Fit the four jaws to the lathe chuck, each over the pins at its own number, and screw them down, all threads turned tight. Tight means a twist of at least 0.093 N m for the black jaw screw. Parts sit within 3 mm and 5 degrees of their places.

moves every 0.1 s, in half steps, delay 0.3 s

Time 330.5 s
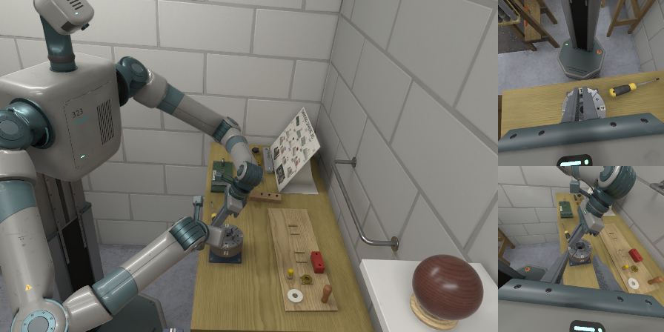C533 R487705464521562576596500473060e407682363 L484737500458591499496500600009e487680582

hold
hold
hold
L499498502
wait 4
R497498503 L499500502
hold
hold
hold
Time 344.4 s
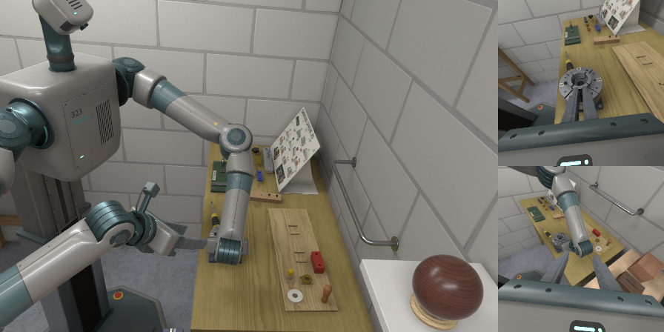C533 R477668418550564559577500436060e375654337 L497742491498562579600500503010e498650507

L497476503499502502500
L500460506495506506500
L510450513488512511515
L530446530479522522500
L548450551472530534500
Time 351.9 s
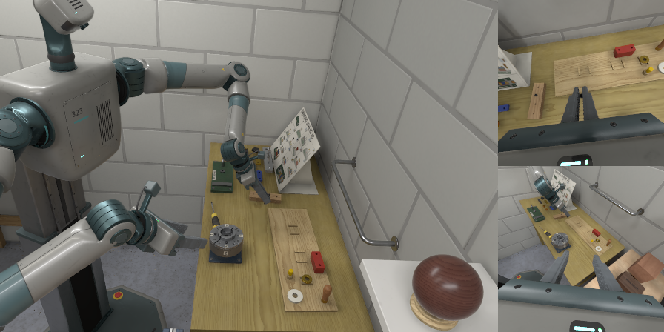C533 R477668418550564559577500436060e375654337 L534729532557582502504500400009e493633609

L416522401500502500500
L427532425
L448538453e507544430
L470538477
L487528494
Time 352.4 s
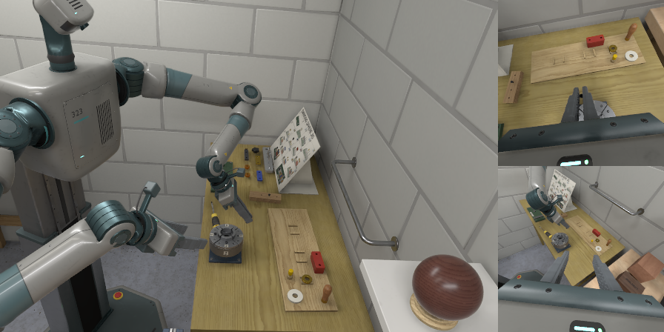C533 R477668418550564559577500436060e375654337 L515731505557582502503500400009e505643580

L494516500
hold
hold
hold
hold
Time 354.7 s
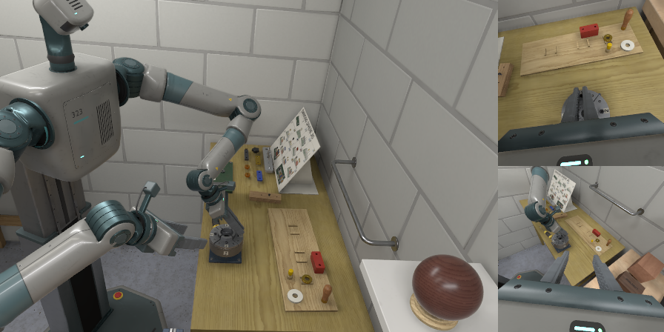C533 R477668418550564559577500436060e375654337 L510740500557582502503501400009e505652570

hold
hold
hold
hold
hold
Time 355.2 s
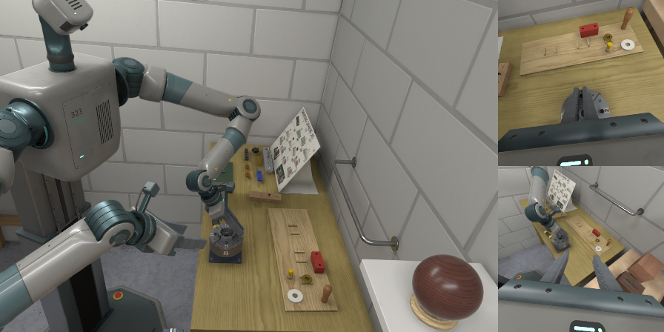C533 R477668418550564559577500436060e375654337 L510740500557582502503500400009e505652570

hold
L499500502
L499504502
L499508502
L497512503
L499498502
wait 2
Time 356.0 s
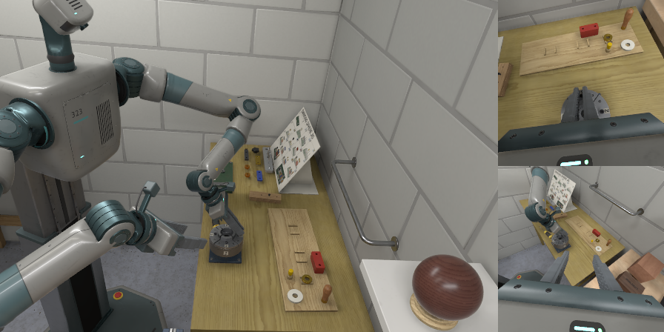C533 R477668418550564559577500436060e375654337 L510740500557582502503500400009e505653570

hold
hold
hold
L497500503
hold
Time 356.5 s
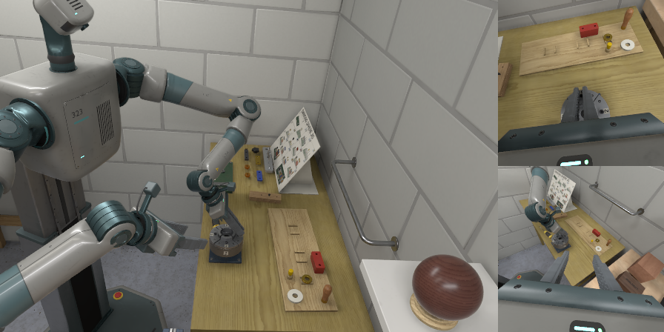C533 R477668418550564559577500436060e375654337 L510740500557582502503500400009e505652570

L499504502
hold
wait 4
L497504503
L499502504
L500502503
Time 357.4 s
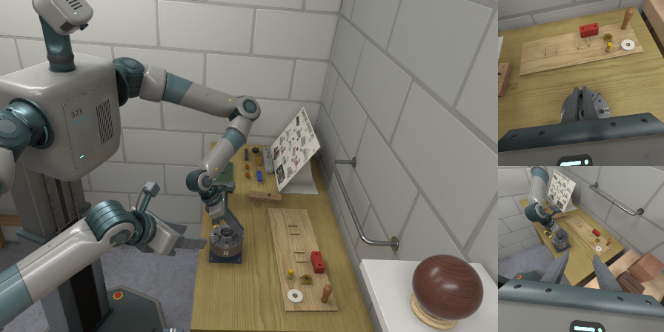C533 R477668418550564559577500436060e375654337 L510740500557582502503500400009e505653570

L502504501500500500500
hold
L500502500
L497502500
hold
L497504500
L494504500
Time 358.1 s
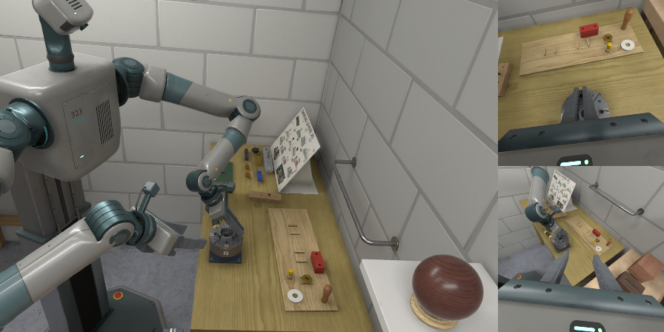C533 R477668418550564559577500436060e375654337 L510740500557582502503500400009e505653570

L493502502
L493502505
L500500503
L502502501
L500502500
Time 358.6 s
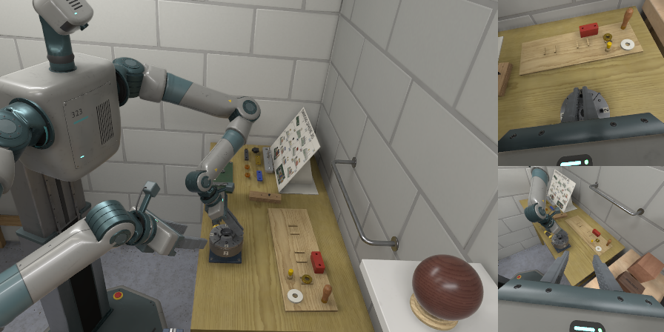C533 R477668418550564559577500436060e375654337 L510741500558582502503500400009e504653570

L497502500
L499504502
L499504502
L499504502
L499504502
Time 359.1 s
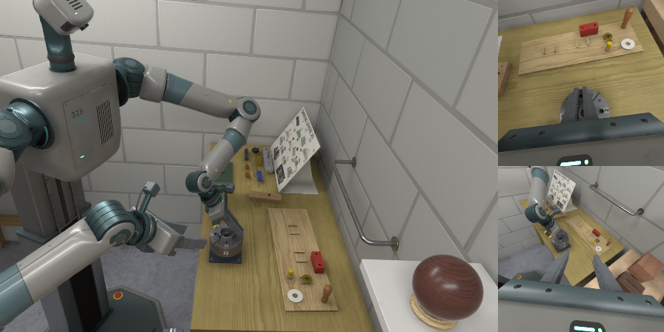C533 R477668418550564559577500436060e375654337 L510741500557582502503500400009e504653570

L497504503
L497504503
L497504503
L497506503
hold
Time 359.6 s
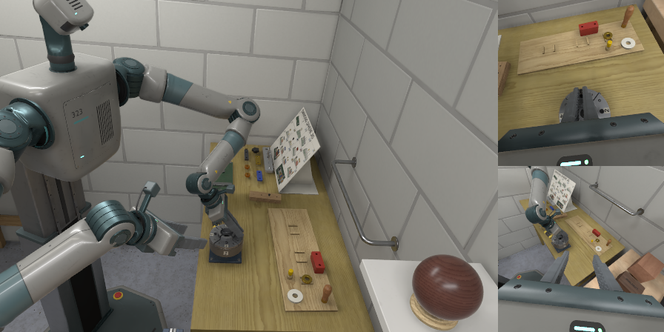C533 R477668418550564559577500436060e375654337 L510743500557582502503500400010e504654570

L497508503500500500500
L497506503
L497504503
hold
L500504503
L499498502500500500500
hold
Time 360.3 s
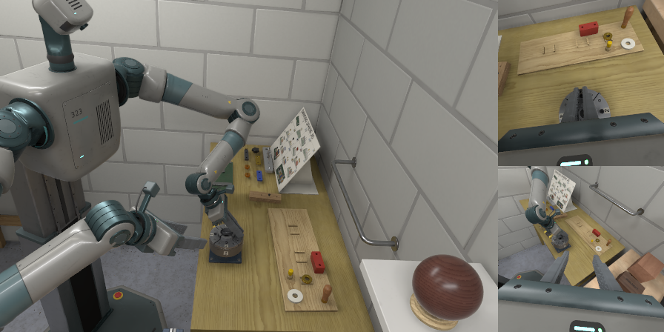C533 R477668418550564559577500436060e375654337 L510743500558581502503500400009e504655569

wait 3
L499498502500500500511
L499494502
L499486502
L500476503
L502466504499506502500
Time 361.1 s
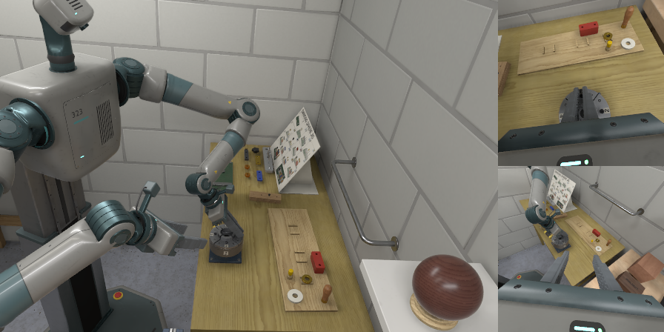C533 R477668418550564559577500436060e375654337 L510743500558582502503500400012e504655569

L509460508496512502515
L531460526490522505500
L554466548486530507500
L573476575482538506500
L581486597480540502500
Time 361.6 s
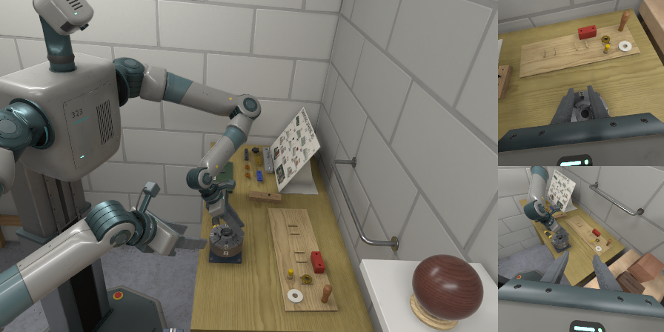C533 R477668418550564559577500436060e375654337 L511737500557582499500499400035e505650572

L579498614479540498500
L573504622480538493500e401452657
L563510627482536490500
L554514629486536488500
L545518632489536485500
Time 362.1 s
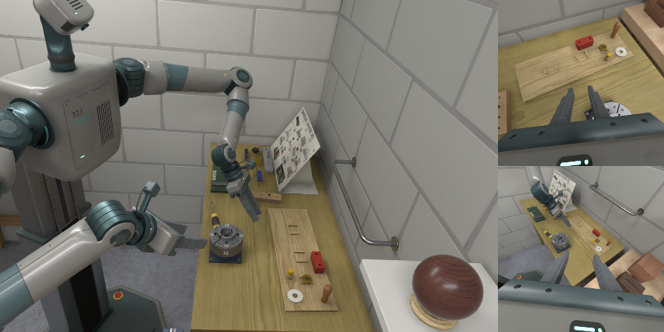C533 R477668418550564559577500436060e375654337 L526733516551582474473487405035e493636608

L538520632491534482500
L526520618494530482500
L517516601497526485500
L510516587499524486500
L509516583499524486500
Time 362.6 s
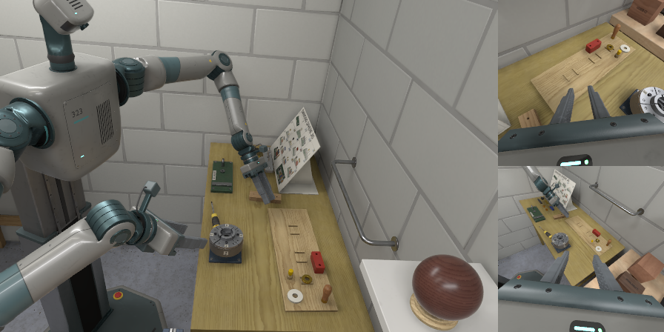C533 R477668418550564559577500436060e375654337 L539737546548573452446482418035e473631632

L506520586500524484500e467528517
L505520590501524483500
L504524585501526480500
L501532577504526480500
L497538553501522483500
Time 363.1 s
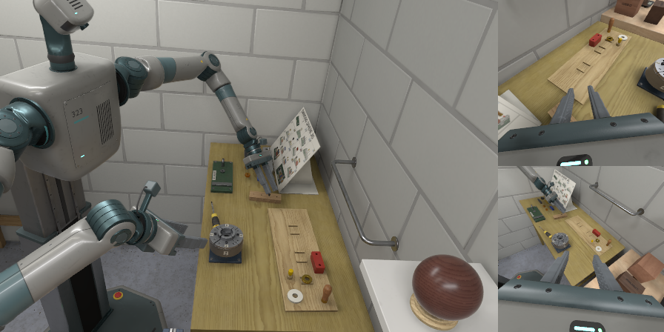C533 R477668418550564559577500436060e375654337 L542741567545567441429488431035e461635639

L497538529500514487500
L497528510500508494500
L497514503
hold
hold
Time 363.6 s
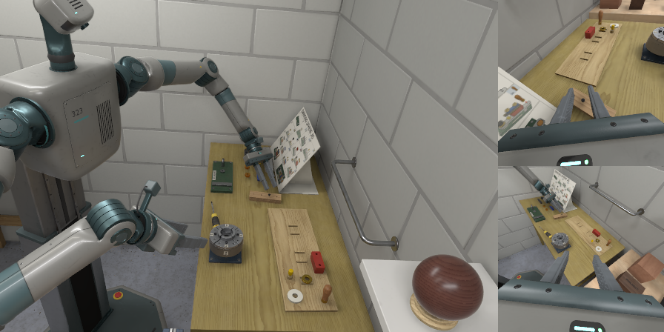C533 R477668418550564559577500436060e375654337 L543749582543562434417499445035e460642639

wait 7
L497496497
hold
hold
L497498497
hold
hold
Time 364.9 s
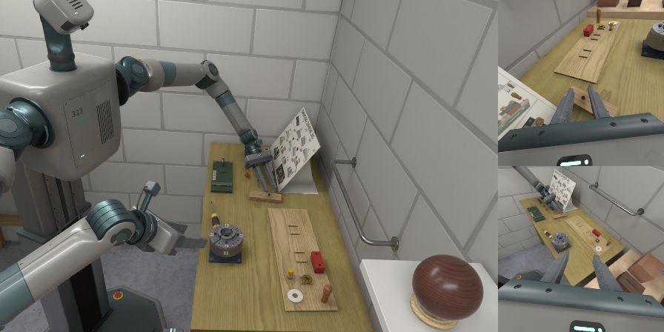C533 R477668418550564559577500436060e375654337 L543751582542562434416499446035e461644638

L497500497501500498485
L497506497
L497514497
L496520499
L496520499
L496520499
L497516497
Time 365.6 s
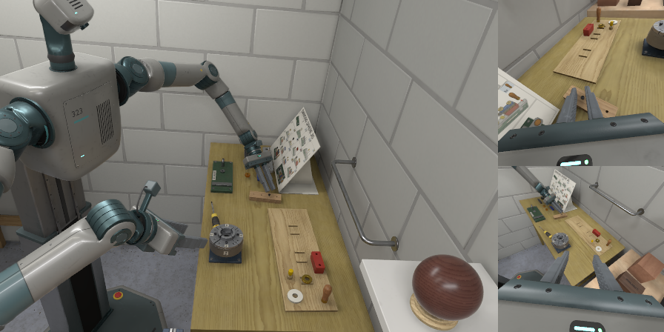C533 R477668418550564559577500436060e375654337 L543752582543562434416500446020e461645638

L497510497
hold
hold
hold
L497498500500500500480
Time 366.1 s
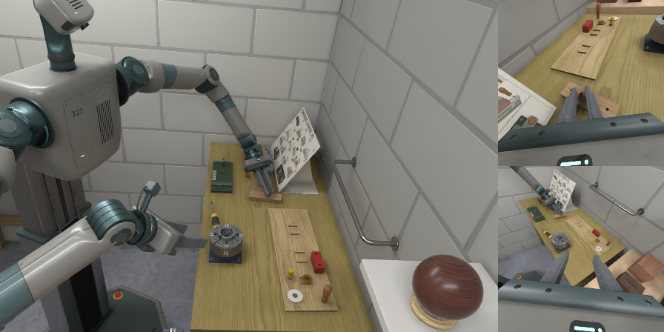C533 R477668418550564559577500436060e375654337 L542757582543562434416500446020e462648636

hold
hold
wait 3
L498486499
L497472497
L494450495500502500500
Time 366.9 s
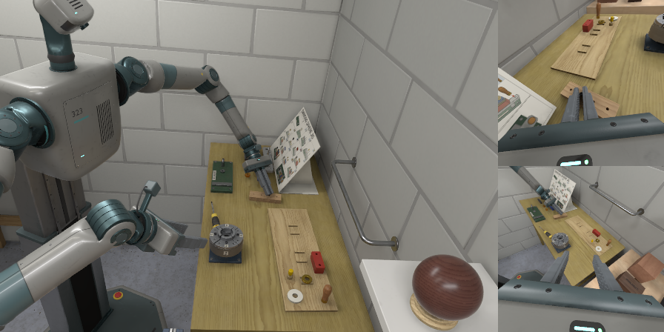C533 R477668418550564559577500436060e375654337 L542757582543562434416500446009e462648636

L486434486500506500500
L468420460502514501500
L450414432502520501500
L435416406500522503500
L424424392500524503500
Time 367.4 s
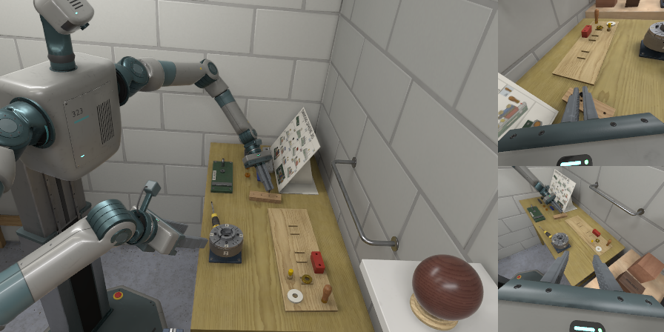C533 R477668418550564559577500436060e375654337 L541748580541562433415500448009e460643639

L420432380499526504500
L420440375497528503500
L420450372496526502500e521488491
L418462368497526500500
L417474362497526500500
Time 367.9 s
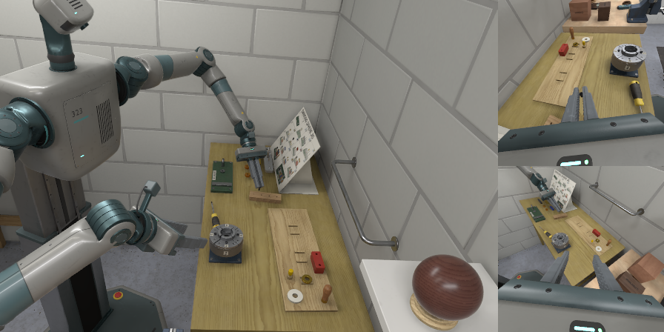C533 R477668418550564559577500436060e375654337 L526731558528563428407499463009e456632643

L416486361497526500500
L421506370498524499500
L427522381498524496500
L438534400500520497500
L449542423500516497500
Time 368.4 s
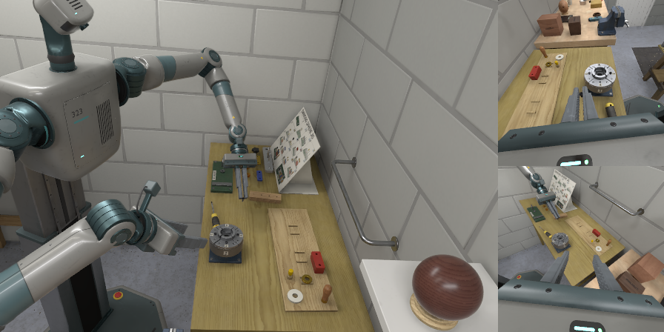C533 R477668418550564559577500436060e375654337 L509725528513562423402498482009e463631639

L466544450501512498500
L479542475500508500500
L492526491500504500500
L496514499
hold
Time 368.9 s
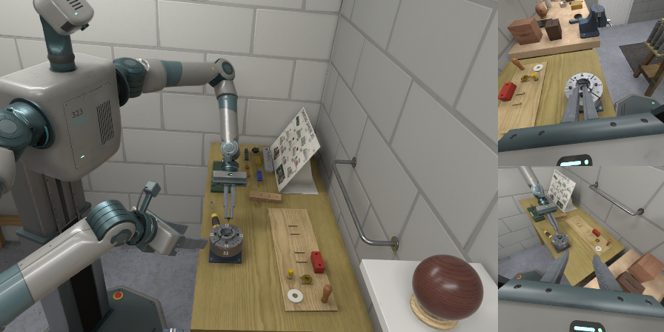C533 R477668418550564559577500436060e375654337 L497734509503562421400500496009e477637627

hold
hold
hold
hold
hold
hold
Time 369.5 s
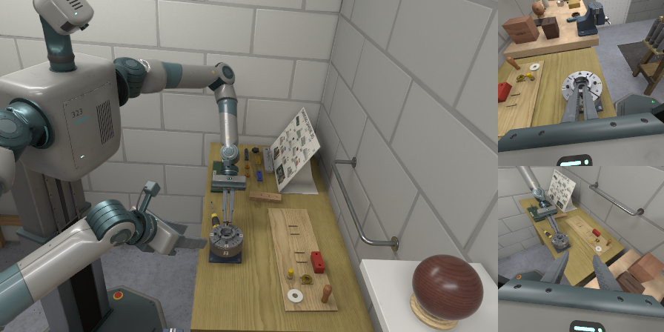C533 R477668418550564559577500436060e375654337 L497737509503562421400500497009e478641625

hold
hold
L499498502
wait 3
L497500500
L497504500
L497508500
L497510500
L497510500498502499500
L497510500
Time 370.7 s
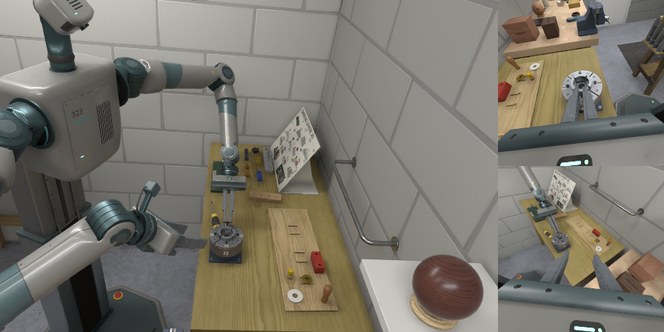C533 R477668418550564559577500436060e375654337 L497738509503562421400500497009e478641625

L499510502
L497508500
L497498500
hold
hold
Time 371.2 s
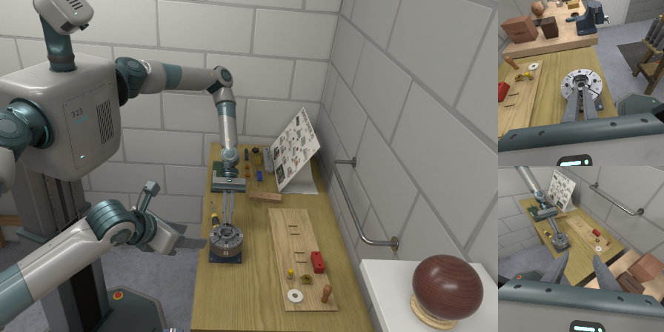C533 R477668418550564559577500436060e375654337 L497740509502561421400501498009e476645626

hold
hold
hold
hold
L499502502
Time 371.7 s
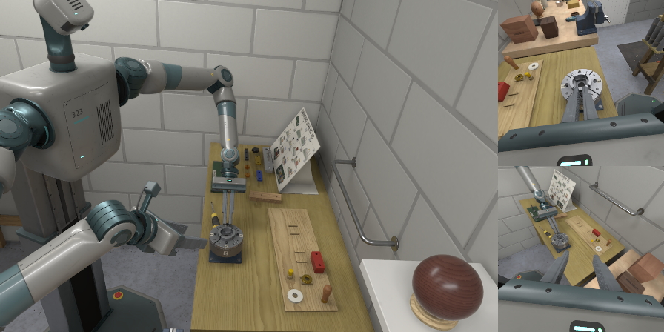C533 R477668418550564559577500436060e375654337 L497740509502561421400500498009e476644626

L499506502
L499508502
L499512502
L499498502
hold
hold
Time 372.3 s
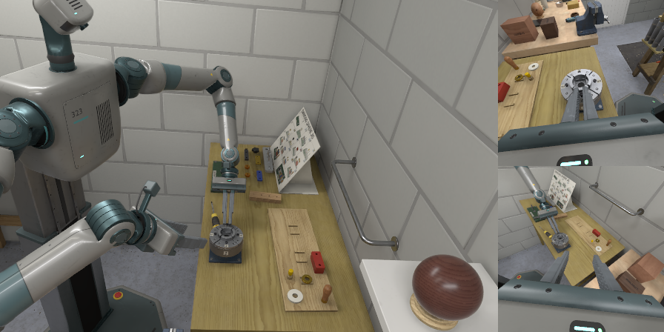C533 R477668418550564559577500436060e375654337 L497740509502561421400501498009e476645626

hold
hold
hold
L497500500
hold
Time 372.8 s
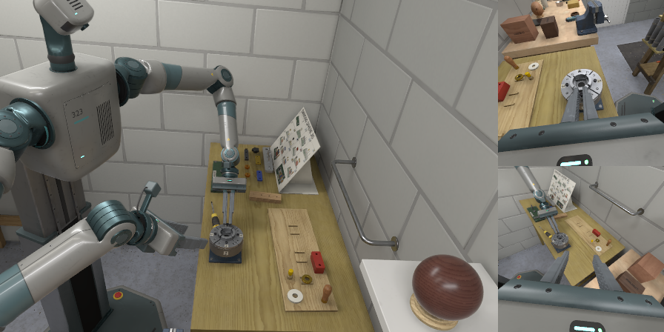C533 R477668418550564559577500436060e375654337 L497740509502561421400500498009e476644626

L498502499
L498504499
hold
hold
L497502500
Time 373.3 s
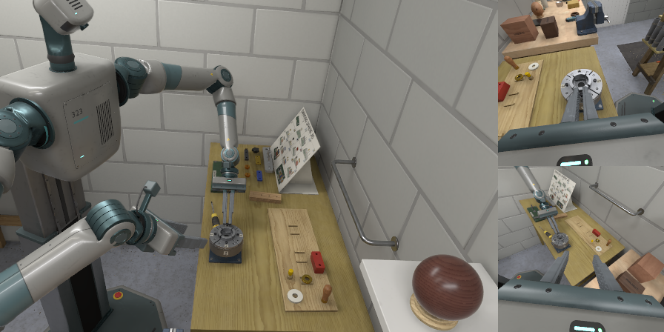C533 R477668418550564559577500436060e375654337 L497740509502561421400500498009e476645626

hold
L497504500
L499504502
hold
L500502500
hold
L498504499
hold
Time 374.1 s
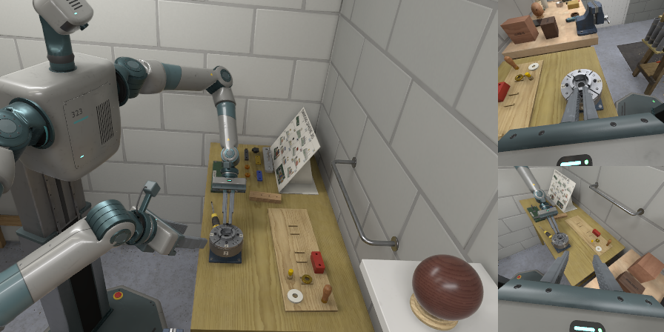C533 R477668418550564559577500436060e375654337 L497740509502561421400500498009e476645626

hold
L496504499
L492502501
L493504502
L495502503
L499500502
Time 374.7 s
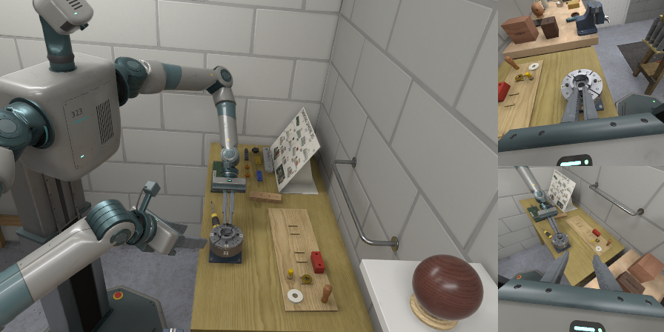C533 R477668418550564559577500436060e375654337 L497740509502561421400501498009e476645626

hold
L498502499
L498502499
L498504499
L499504502
L499504502
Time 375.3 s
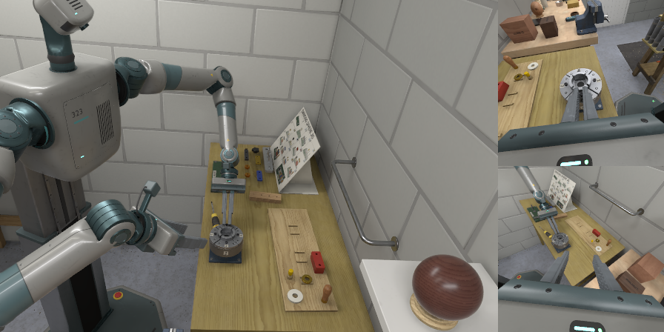C533 R477668418550564559577500436060e375654337 L496740509502561421400500498009e476645626

hold
L497502500
L497504500
L497504500
L497504500
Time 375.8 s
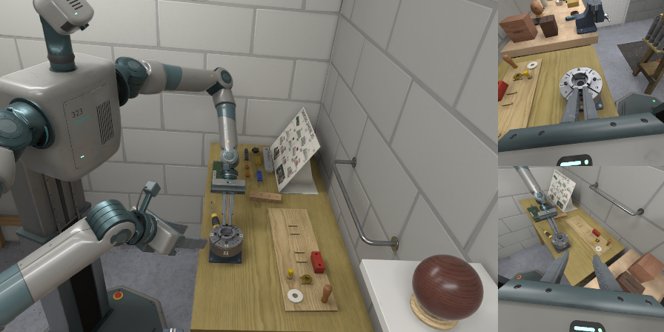C533 R477668418550564559577500436060e375654337 L496742509502561421400500498010e476646625

L497506500
hold
hold
L497504500
hold
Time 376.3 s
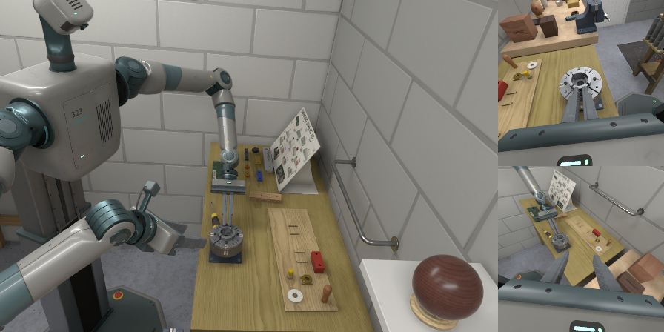C533 R477668418550564559577500436060e375654337 L496742509502561421400501498009e475647626

L497504500500498500500
L497498500500500500500
hold
hold
hold
hold
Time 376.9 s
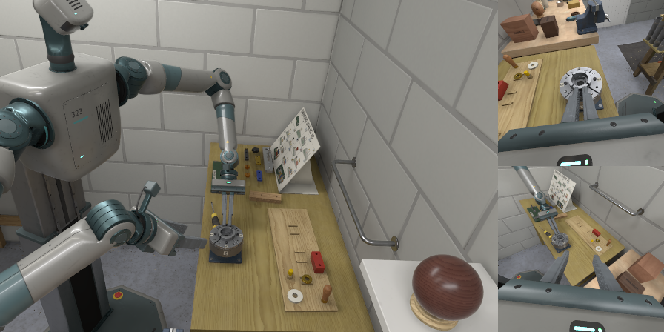C533 R477668418550564559577500436060e375654337 L496742509503560420400501497009e475648626

L498498499500500500511
L498494499
L497484500
L497474503
L495458509
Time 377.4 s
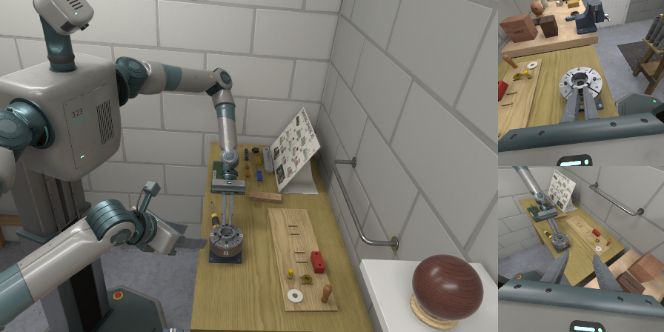C533 R477668418550564559577500436060e375654337 L496742509502561421400501498021e475647626

L488450521499498502540
L472456549497494500540
L456474580498490499525
L448514602504484495500
L449552607512478495500
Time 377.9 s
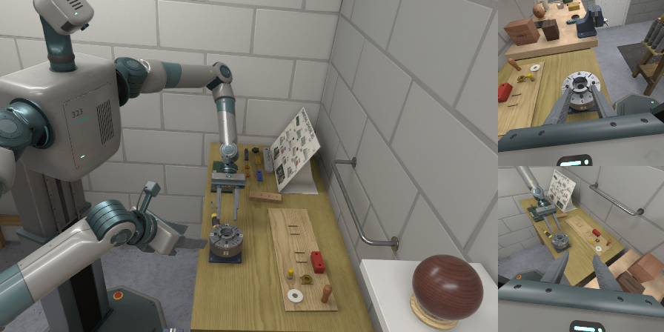C533 R477668418550564559577500436060e375654337 L495734511503560420400500497061e475641628

L461578593520480498500
L476582572521484502500
L490572549519490508500
L493558533515494510500
L495536519
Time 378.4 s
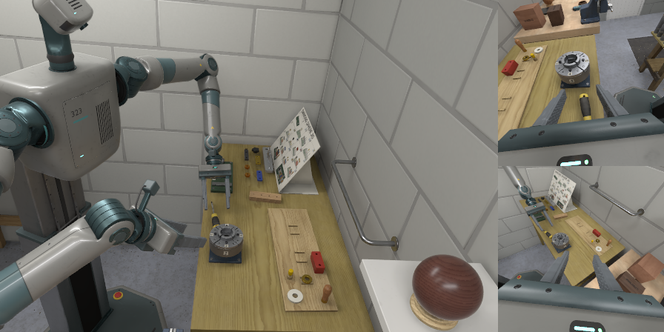C533 R476668418550564559577500436060e375654337 L485742532514566426401503484076e460638640

L495518509
hold
hold
L500500500
hold
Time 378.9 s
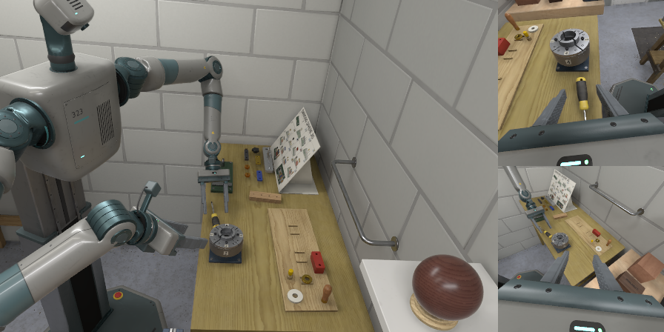C533 R477668418550564559577500436060e375654337 L485752538514572432402500480076e464638637

hold
hold
hold
L497504500500500500475
L498512499
L498524499
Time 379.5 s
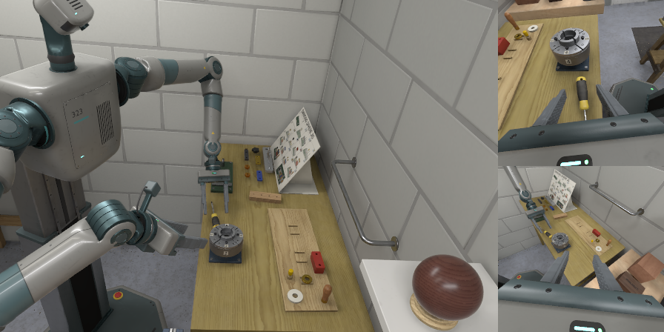C533 R477668418550564559577500436060e375654337 L485752538514572432402500480076e464638637

L498532499
L497536500503500500500
L496534499
L497526500
L499520502
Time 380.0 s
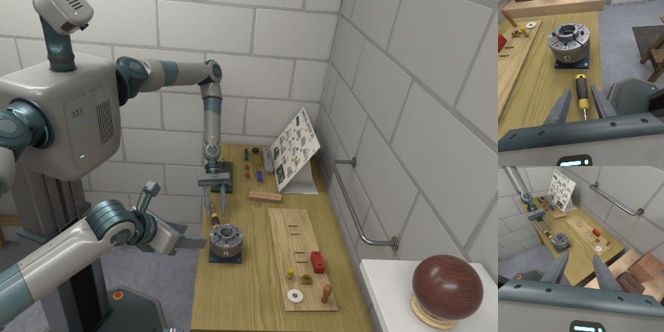C533 R477668418550564559577500436060e375654337 L485757538514572432402500480051e464642636

hold
hold
hold
L497500500498500499460
L497498500498502499460
